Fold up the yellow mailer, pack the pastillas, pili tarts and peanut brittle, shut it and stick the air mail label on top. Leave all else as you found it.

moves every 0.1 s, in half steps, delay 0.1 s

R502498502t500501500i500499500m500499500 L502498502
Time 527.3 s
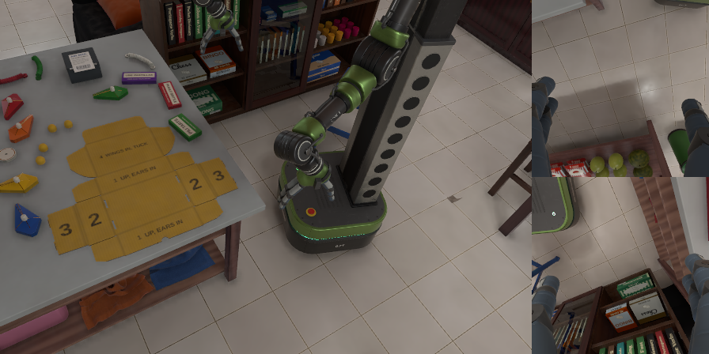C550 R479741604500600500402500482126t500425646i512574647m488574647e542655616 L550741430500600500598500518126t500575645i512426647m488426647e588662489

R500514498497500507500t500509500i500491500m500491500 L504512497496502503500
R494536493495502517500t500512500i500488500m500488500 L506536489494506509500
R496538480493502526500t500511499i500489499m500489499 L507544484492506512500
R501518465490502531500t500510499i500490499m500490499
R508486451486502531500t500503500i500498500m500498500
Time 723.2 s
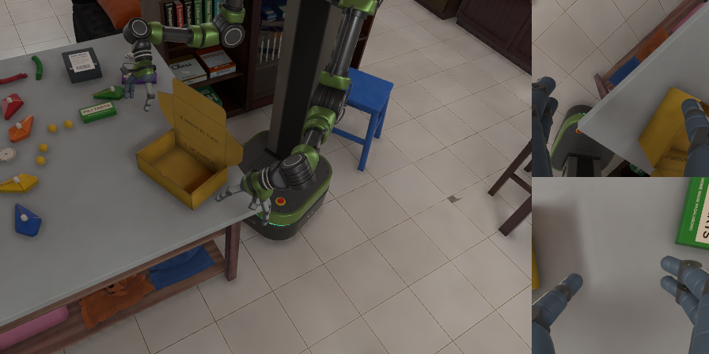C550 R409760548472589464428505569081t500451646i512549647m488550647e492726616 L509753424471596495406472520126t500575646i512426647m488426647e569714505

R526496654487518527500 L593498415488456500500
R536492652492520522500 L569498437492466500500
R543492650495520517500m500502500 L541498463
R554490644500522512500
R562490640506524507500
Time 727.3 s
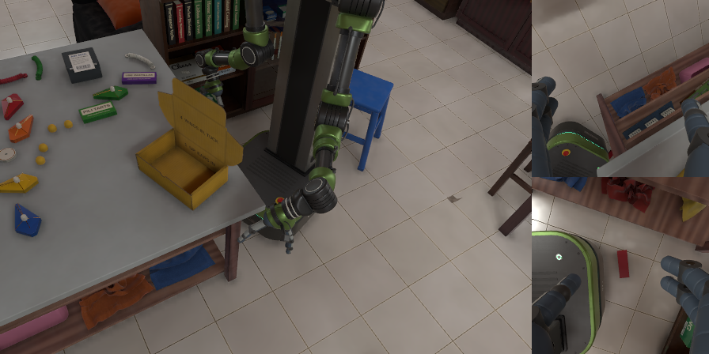C550 R464842626482595475419500558084t500449646i512549647m488550646e514741602 L524773410474595483404473498126t500575646i512426647m488426647e573733504

R500558502e500558500 L500554502e500558500
R500556502e500558500 L500554502e500558500
R500558502e500558500 L500556502e500558500
R500558500e500558500 L500556502e500558500
R500556500e500558500 L500554502e500558498
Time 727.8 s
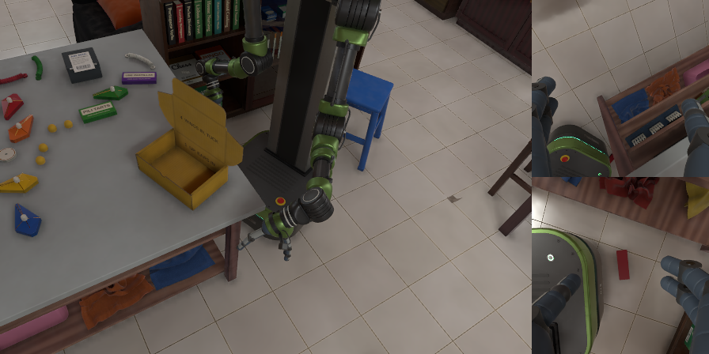C550 R464853626482595475419500558084t500449646i512549647m488550646e513752602 L524784410474595483404473498126t500575646i512426647m488426647e573744504

R500558500e500558500 L500556500e500558500
R500558502e500558500 L500556500e500558498
R500558502e500560500 L500556500e500558500
R500556502e500560500 L500554502e500560500
R500560502e500560500 L500558502e500560500
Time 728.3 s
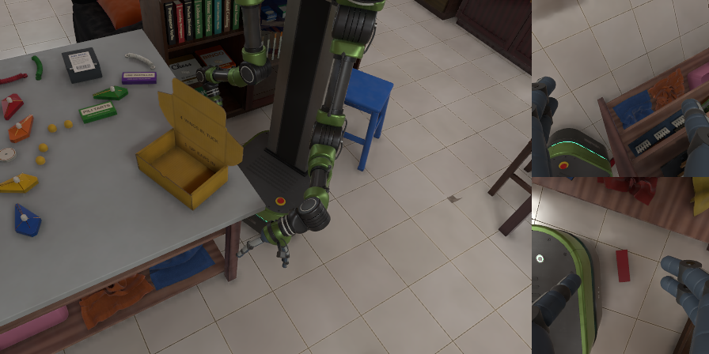C550 R464863626482595475419500558084t500449646i512549647m488550646e513761602 L524794410474595483404473498126t500575646i512426647m488426647e573752504

R502560500e500560500 L500558502e500560500
R500560500e500560500 L500558502e500560500
R500560500e498560502 L500560502e500560500
R500560500e498560502 L500558502e500560500
R500560502e498560500 L500558502e500560500
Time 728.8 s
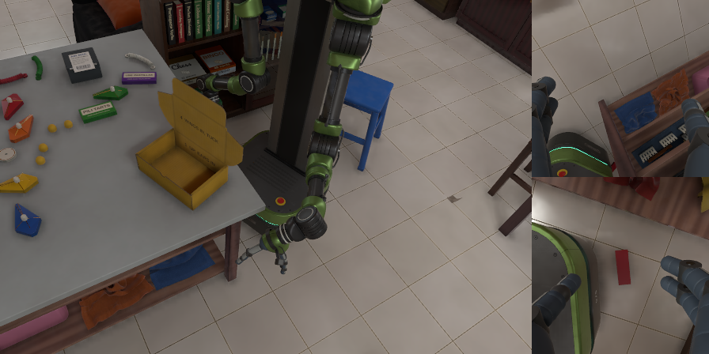C550 R464876626482595475419500558084t500449646i512549647m488550646e513775602 L524807410474595483404473498126t500575646i512426647m488426647e573766504

R500558502e500560500 L500556502e500560500
R500560502e500560500 L500558502e500560500
R500558500e500560500 L500556502e500560500
R500560500e500560500 L500558500e500560500
R500558500e500560500 L500556500e500560500
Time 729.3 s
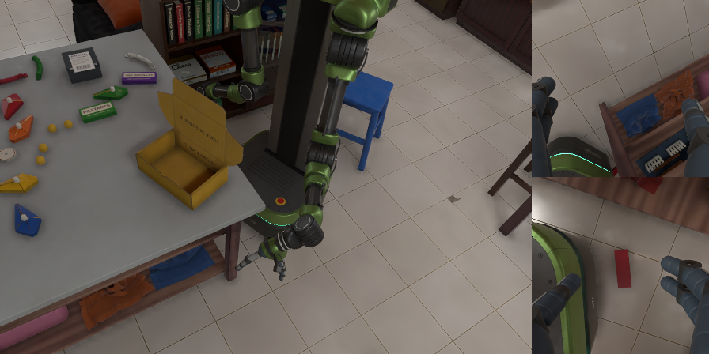C550 R464886626482595475419500558084t500449646i512549647m488550646e513784602 L524817410474595483404473498126t500575646i512426647m488426647e573775504

R500558502e500560500 L500558500e500560500
R500560502e500560500 L500558502e500560500
R500560502e500560500 L500558502e500560500
R500560500e500560500 L500556502e500560500
R500560500e500560500 L500558502e500560500
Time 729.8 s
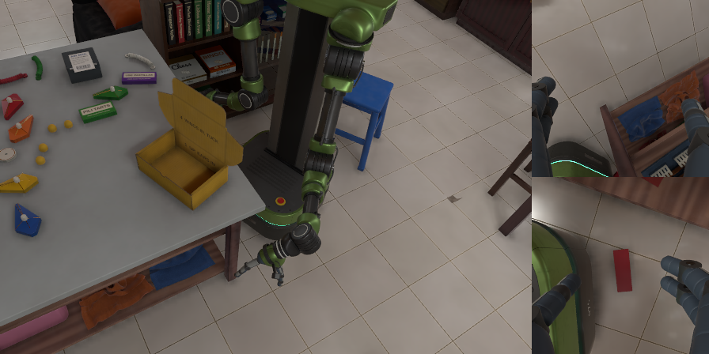C550 R464898626482595475419500558084t500449646i512549647m488550646e513797602 L524829410474595483404473498126t500575646i512426647m488426647e573789504

R500560500e500560500 L500558502e500560500
R500560500e500560500 L500558502e500560500
R500560500e498560500 L500560500e500560500
R500558500e500560500 L500558500e500560500
R500558502e500560500 L500558500e500560500
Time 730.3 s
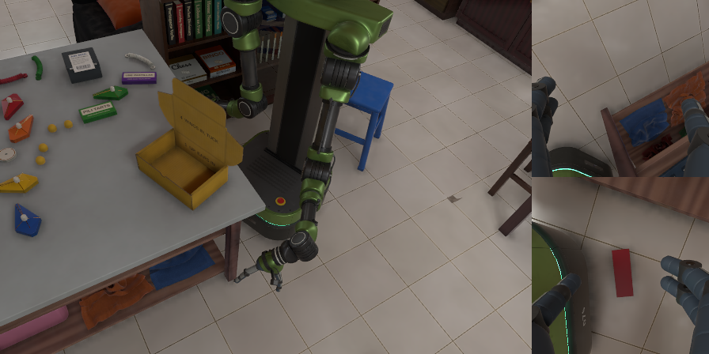C550 R464908626482595475419500558084t500449646i512549647m488550646e514807602 L524839410474595483404473498126t500575646i512426647m488426647e573798504

R500558502e500560500 L500556502e500560500
R500554502e502560498 L500552502e500560500
R500548500e504558497 L500546502e500560500
R500540500e505550497 L500538500e500552498
R500532500e504538497 L500530500e500540498
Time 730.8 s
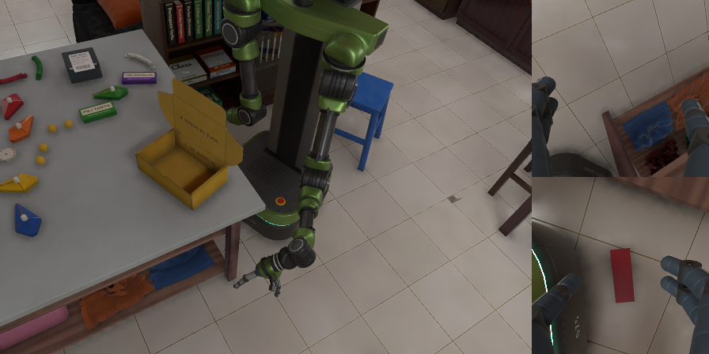C550 R464919626482595475419500558084t500449646i512549647m488550646e514820602 L524850410474595483404473498126t500575646i512426647m488426647e573811504

R502522500e500526500 L500520500e500526500
hold
hold
hold
L500500502
hold
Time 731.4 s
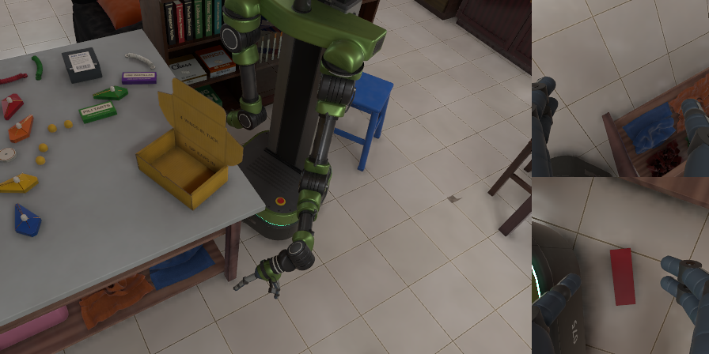C550 R465922626482595475419500558084t500449646i512549647m488550646e514823602 L524853410474595483404473498126t500575646i512426647m488426647e573814504

hold
R500506500 L500504502
R500518500e498518502 L500516502e500518500
R500536500e498536502 L500534502e500536500
R500556500e496552503 L500554500e500552500
R500570500e493560506 L500568500e500558500
R500570500e495560505 L500568500e500560500
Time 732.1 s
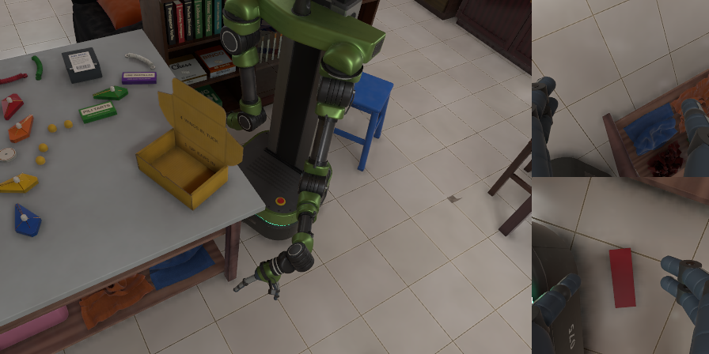C550 R465926626482595475419500558084t500449646i512549647m488550646e514827602 L524857410474595483404473498126t500575646i512426647m488426647e573818504

R500566502e496560503 L500564500e500560500
R500560502e498560500 L500558502e500560500
R500552502e502558498 L500550502e500560500
R500536500e505548495 L500534502e500550500
hold
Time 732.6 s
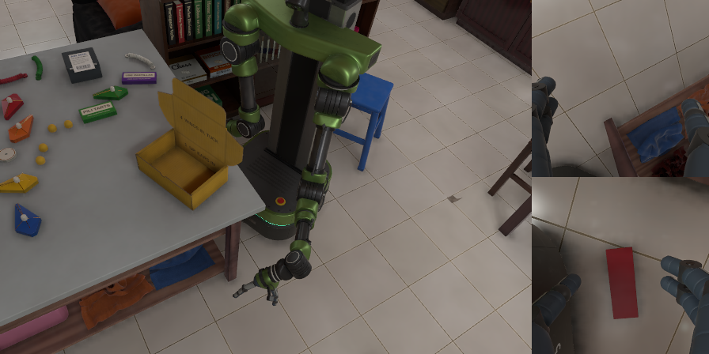C550 R464940626482595475419500558084t500449646i512549647m488550646e514840602 L524871410474595483404473498126t500575646i512426647m488426647e573831504

hold
L500500500
hold
hold
R500510502t500504500i500497500m500496500
Rt500502500i500498500m500497500
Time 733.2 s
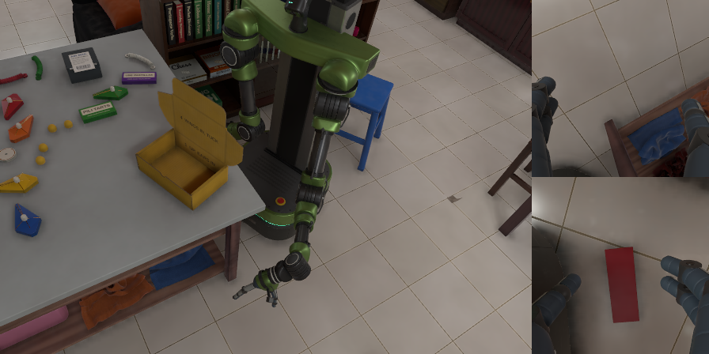C550 R465941626482595475419500558084t500449646i512549647m488550646e514842602 L524872410474595483404473498126t500575646i512426647m488426647e573833504

R502508502i500497500m500497500
Rt500501500m500498500
Rt500505500i500496500m500495500
Rt500501500i500499500m500498500
Rm500501500
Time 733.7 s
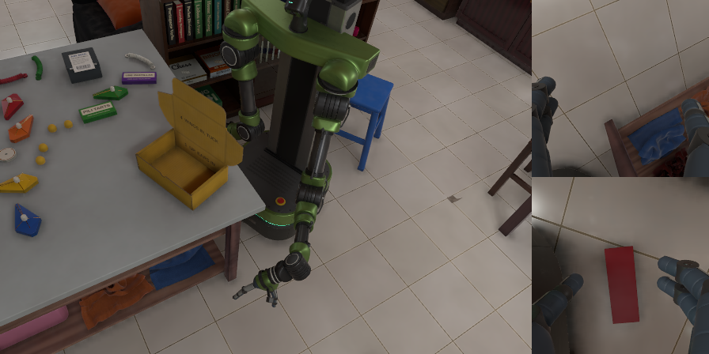C550 R465942626482595475419500558074t500454646i512545647m488545646e514842602 L524872410474595483404473498126t500575646i512426647m488426647e573833504

Ri500501500m500502500
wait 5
B496502500
B487506500
R500500500 B479510500
B478510500
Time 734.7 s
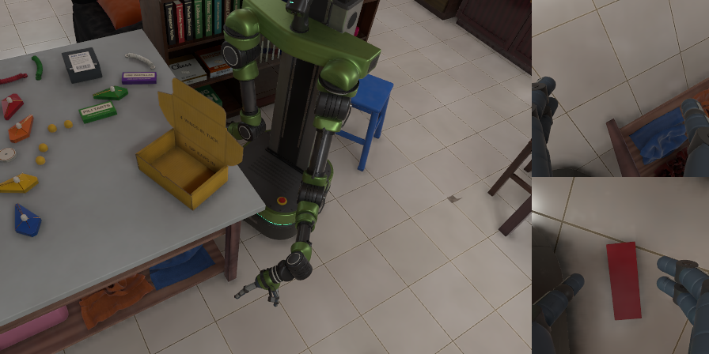C550 R468943628482595476419500558076t500453646i512546647m488546646e516842603 L526872411474595483404473498126t500575646i512426647m488426647e575833504

B487506500
hold
hold
hold
hold
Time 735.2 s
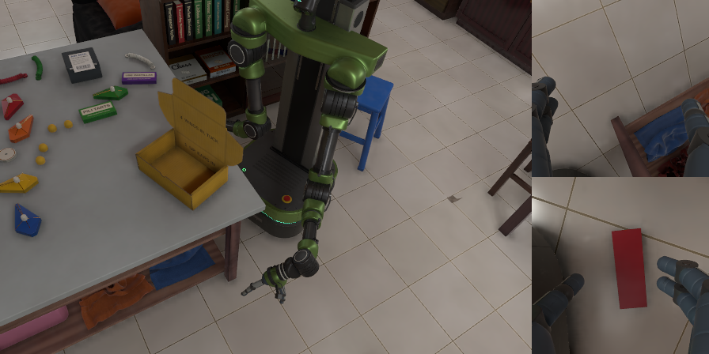C550 R472942630482595476419500558076t500453646i512546647m488546646e521842606 L531872414474595483404473498126t500575646i512426647m488426647e581833507

hold
hold
hold
R492534502499500504500
R484568503500498508500t500503500i500496500m500496500
R478594504500498510500t500502500i500498500m500498500
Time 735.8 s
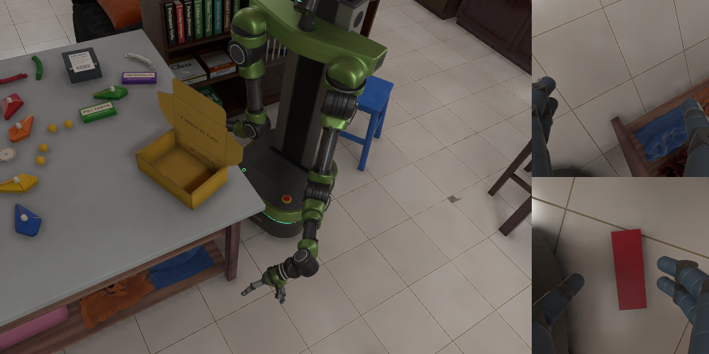C550 R472944630481595475419499558076t500453646i512546647m488546646e521842606 L531872414474595483404473498126t500575646i512426647m488426647e581833507

R478600504500498510500t500506499i500495500m500495500
R484592503t500500499i500499500m500499500
R490580502t500504500i500496500m500496500
R496570501t500500501i500500499m500499500
R498562500t500500501i500501500m500500501
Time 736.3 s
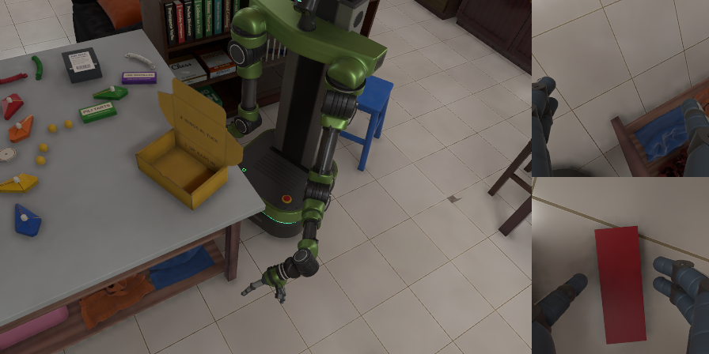C550 R468962631477594475418495557067t500457645i512541647m488541646e511845615 L531872414474595483404473498126t500575646i512426647m488426647e581833507

R500544500t500499500i500501500m500501500
hold
hold
Rt500505500i500495500m500495500
hold
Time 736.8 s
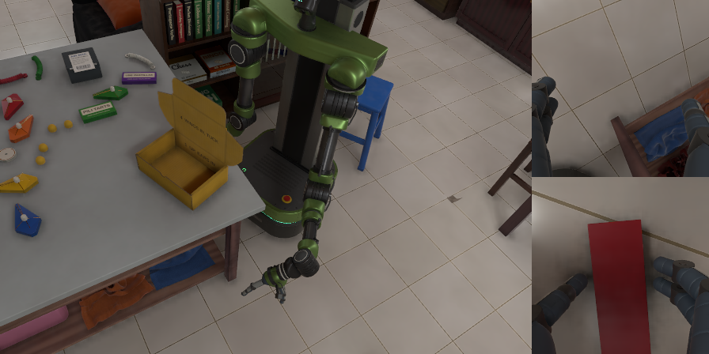C550 R468967631477594474418496557068t500457645i512541647m488542646e504845621 L531872414474595483404473498126t500575646i512426647m488426647e581833507

Ri500495500
Ri500495500
Ri500495500
Rt500501500i500495500m500499500
Ri500495500
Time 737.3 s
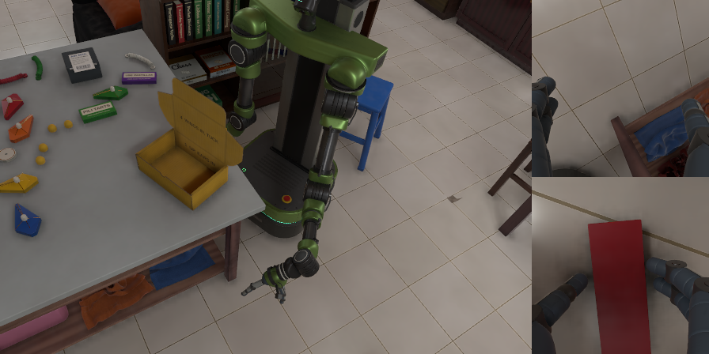C550 R468968631477594474418496557064t500457645i512534647m488542646e504845621 L531872414474595483404473498126t500575646i512426647m488426647e581833507

R502510500500500502500i500495500
Ri500495500
Ri500495500
Ri500495500m500499501
Ri500495500
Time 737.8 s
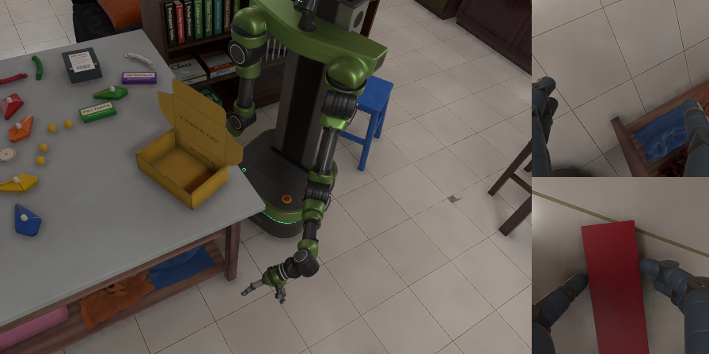C550 R468968631477594474418496557061t500457645i512527647m488542646e504845621 L531872414474595483404473498126t500575646i512426647m488426647e581833507

Ri500495500
Ri500495500
Rt500504501i500498499m500497501
Rt500507500i500496498m500495500
Rt500511500i500494498m500492500
hold
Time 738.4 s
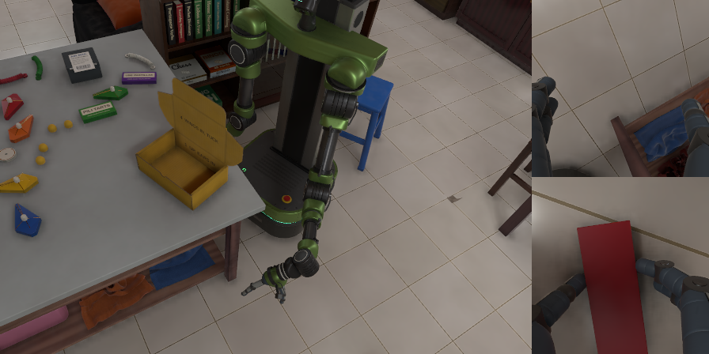C550 R468968631477594474418495557059t500457645i512524647m488542646e504845621 L531872414474595483404473498126t500575646i512426647m488426647e581833507

hold
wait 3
R500502500
R500498500
R500496500
Rt500510499i500491498
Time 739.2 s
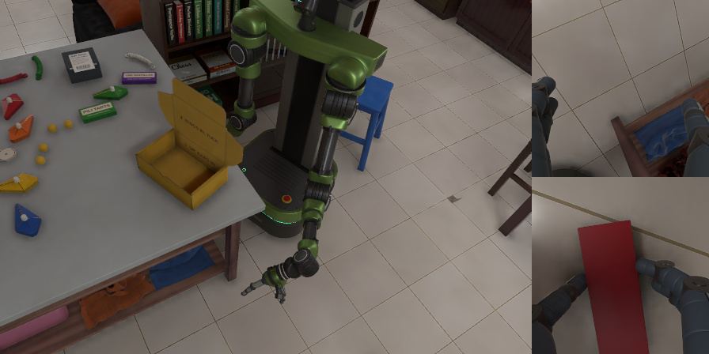C550 R469967630477594474418495557054t500460645i512525647m488537646e505845620 L531872414474595483404473498126t500575646i512426647m488426647e581833507

Ri500489497m500495500
Rt500509499i500487497m500496500
Rt500508499
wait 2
R502500500500496500500t500504500i500493499
R506500501500494500500t500501500i500499500m500501500
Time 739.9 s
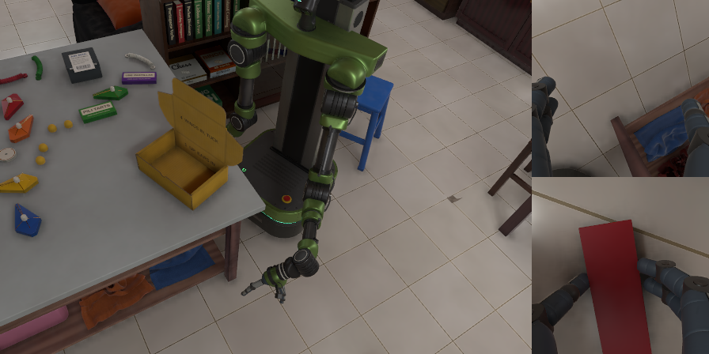C550 R468967631476594475418495557050t500461645i512525647m488532646e505845620 L531872414474595483404473498126t500575646i512426647m488426647e581833507

R508500500500490500500t500498500i500501500m500502500
R508500500500490500500t500497500i500502500m500504500
R506500501t500496500i500503499m500505500
Rt500495500i500510499m500506500
R502500500500498500500t500497500i500513499m500505500
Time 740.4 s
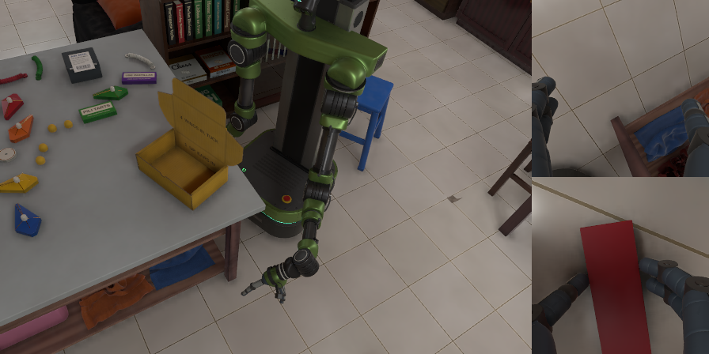C550 R470967631478594474415495553057t500458645i512528647m488535646e505845620 L531872414474595483404473498126t500575646i512426647m488426647e581833507

Rt500505500i500494499m500496500
Rt500505501i500495500m500495501
Rt500505500
Rt500505500i500495500m500495500
Rt500505500i500495500m500495500
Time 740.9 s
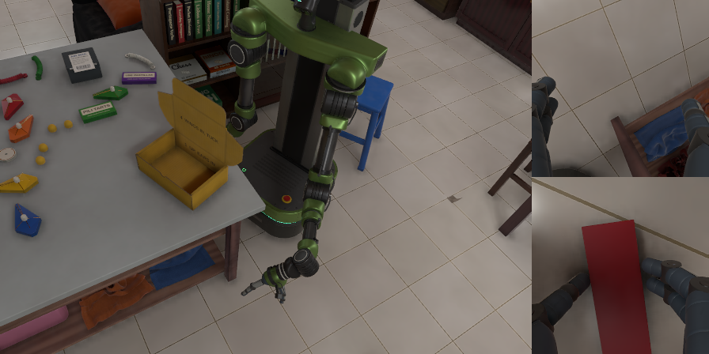C550 R470967630478594474415495552055t500460646i512530647m488534647e506845620 L531872414474595483404473498126t500575646i512426647m488426647e581833507

Rt500505500i500495500m500495500
Rt500499500i500500499m500495500
Rt500502500i500498500m500499500
Rt500506499i500495499m500497499
Rt500510499i500493499m500496499
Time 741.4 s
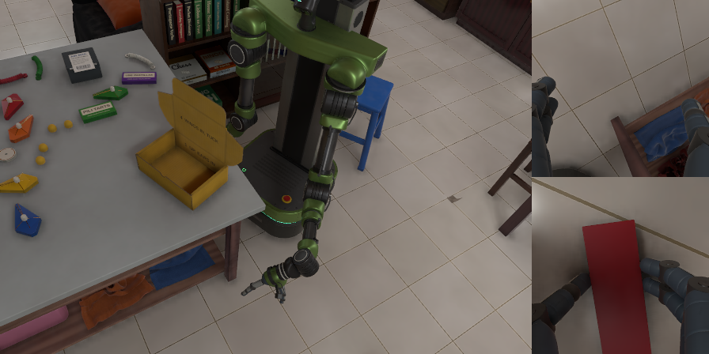C550 R470967630478594474415495552050t500462646i512528647m488530647e506845620 L531872414474595483404473498126t500575646i512426647m488426647e581833507

Rt500510498i500492498m500494499
Rt500510498
Ri500491498m500493498
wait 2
R500498500 L500496500
R500494500e500494500 L500492500
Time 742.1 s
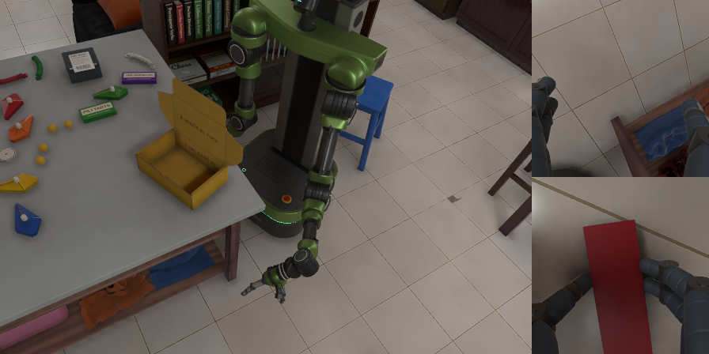C550 R470967630478594474415495552048t500464645i512528647m488529646e506845620 L531872414474595483404473498126t500575646i512426647m488426647e581833507

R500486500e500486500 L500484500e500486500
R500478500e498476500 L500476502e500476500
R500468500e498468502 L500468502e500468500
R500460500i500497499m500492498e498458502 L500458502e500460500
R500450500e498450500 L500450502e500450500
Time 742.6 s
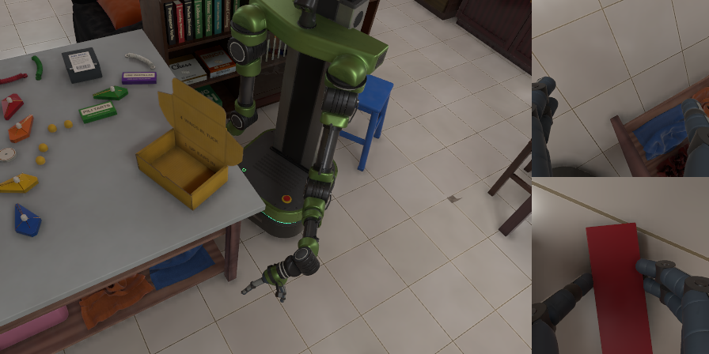C550 R470964630478594473415495552045t500465645i512524646m488530646e506842620 L531869414474595483404473498126t500575646i512426647m488426647e581830507

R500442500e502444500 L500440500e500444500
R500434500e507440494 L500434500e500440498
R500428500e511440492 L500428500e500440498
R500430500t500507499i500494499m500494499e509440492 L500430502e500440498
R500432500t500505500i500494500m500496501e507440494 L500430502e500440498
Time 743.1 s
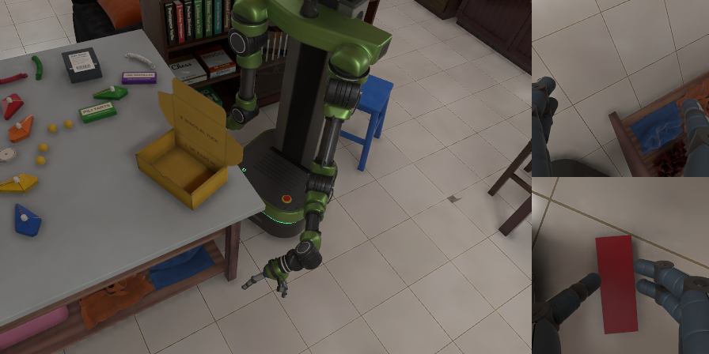C550 R470952630478594473415495552033t500472644i512522645m488523645e506832619 L531857414474595483404473498126t500575646i512426647m488426647e581820507

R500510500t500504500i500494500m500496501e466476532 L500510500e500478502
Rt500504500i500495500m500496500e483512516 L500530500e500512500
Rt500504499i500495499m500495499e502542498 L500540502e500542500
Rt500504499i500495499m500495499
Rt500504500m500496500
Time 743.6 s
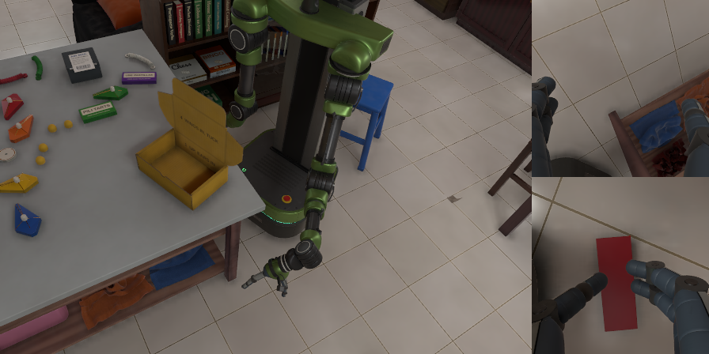C550 R470952630478594473415495552018t500479643i512513644m488516645e506830620 L531857414474595483404473498126t500575646i512426647m488426647e581818507

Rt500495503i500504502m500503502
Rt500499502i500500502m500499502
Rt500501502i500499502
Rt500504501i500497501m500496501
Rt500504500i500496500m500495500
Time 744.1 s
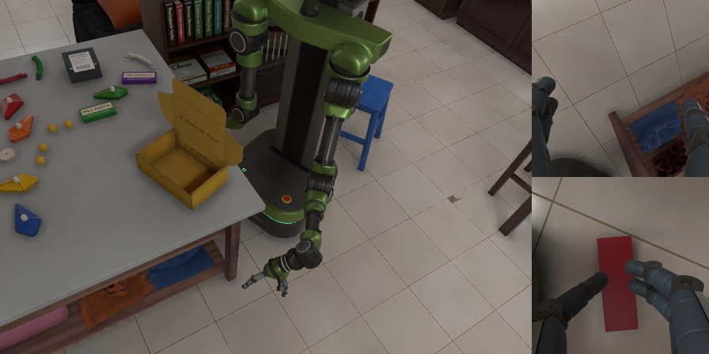C550 R470952630478594473415495552017t500480645i512512647m488515647e507831619 L531857414474595483404473498126t500575646i512426647m488426647e581819507

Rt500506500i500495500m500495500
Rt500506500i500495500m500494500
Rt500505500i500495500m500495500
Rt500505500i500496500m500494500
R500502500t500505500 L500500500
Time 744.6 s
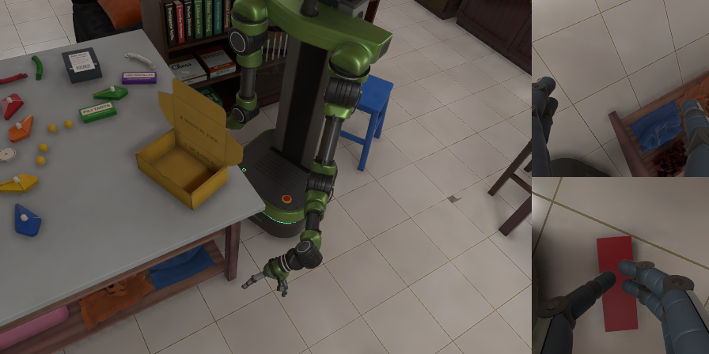C550 R470952630478594473415495552001t500488646i512505647m488507647e507831619 L531857414474595483404473498126t500575646i512426647m488426647e581819507

R500512500t500505500e500512500 L500510500e500512500
R500526500e500526500 L500524500e500526500
R500538500t500503498i500497498m500497498e500540500 L500538502e500540500
R500540500t500506497i500495498m500495498e502542500 L500538502e500542500
Rt500508496i500493497m500493497e502530500 L500526502
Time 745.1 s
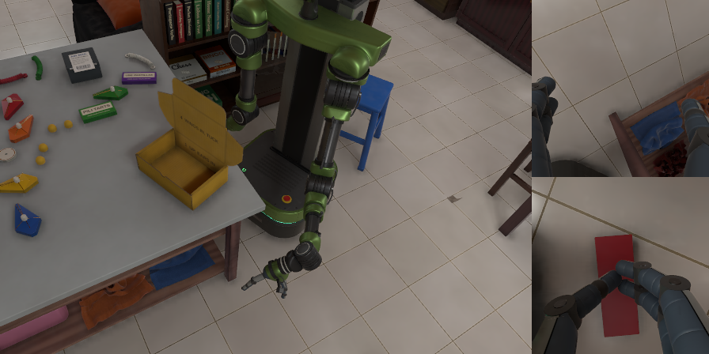C550 R470956630478594474415495552000t500493645i512503646m488503646e507834619 L531861414474595483404473498126t500575646i512426647m488426647e581822507

Rt500505498i500496498m500496498
Rt500501500i500499500m500499500
hold
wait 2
R503502504505500497500t500499500i500501500m500501500
R506504507511500492500t500486502i500515502m500515502
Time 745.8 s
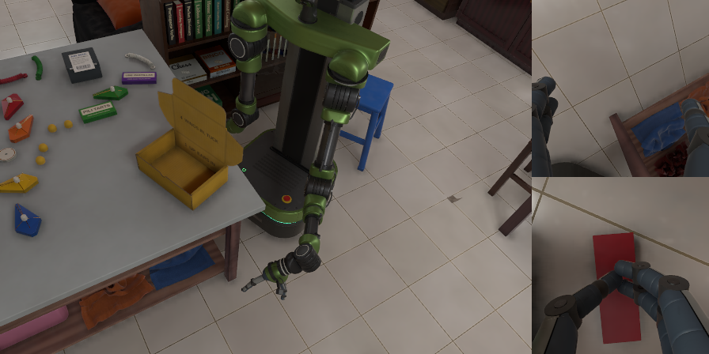C550 R470958630478594473415495552000t500493645i512503646m488503647e507837619 L531863414474595483404473498126t500575646i512426647m488426647e581826507

R508506509514502489500t500476501i500530501m500531501
R508506509516502489500t500473501i500534500m500534500
R508506509518502488500t500476499i500525499m500525499
R508506509518500486500i500514499
R510508508518500486500t500493499
